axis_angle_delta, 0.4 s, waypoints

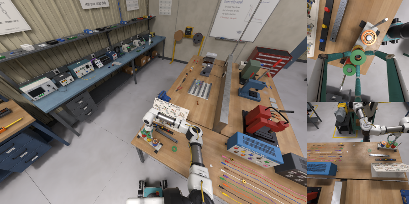R 525 27 153, 0 0 -100, -76 64 0, 52, tips 0 -32 199, 28 16 199, -28 17 200. Base. Camera 58 -6 1136, 68 -1 -73, -2 -100 0

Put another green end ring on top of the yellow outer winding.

position: -0.1 0.4 -1.7; gripper: 3.7; thumb: 0.0 0.5 -0.1; index: -0.9 -0.5 -0.2; middle: 0.9 -0.4 -0.2
base: 0.0 0.0 0.0
